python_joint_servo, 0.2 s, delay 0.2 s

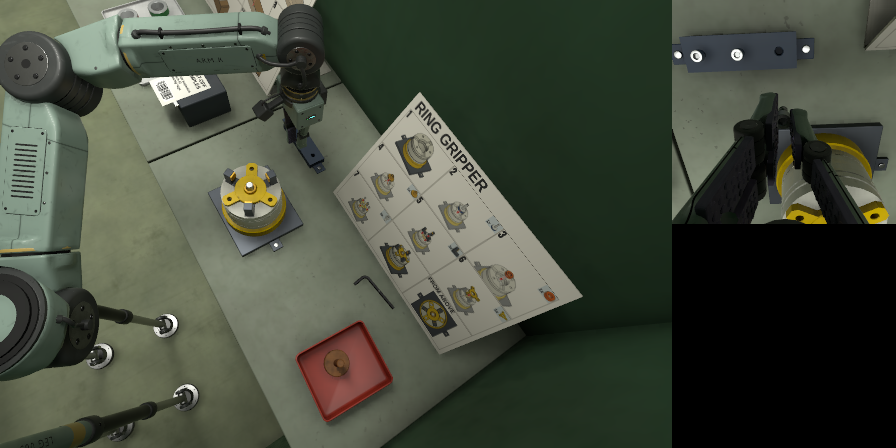R joints -71 110 82 90 -110 -97 -26, 714 201 122, 1 0 -100, 6 -100 0, 9. Torso joints 615. Base. Camera 537 -190 760, 24 27 -93, 90 -42 11
arm.servo_j([-1.231, 1.914, 1.428, 1.578, -1.913, -1.698, -0.458])
arm.gripper.move(0.009)
torso.move(0.615)
base.move(0.000, 0.000, 0.000)

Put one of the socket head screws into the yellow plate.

arm.servo_j([-1.376, 1.980, 1.346, 1.748, -2.018, -1.702, -1.422])
arm.gripper.move(0.000)
torso.move(0.614)
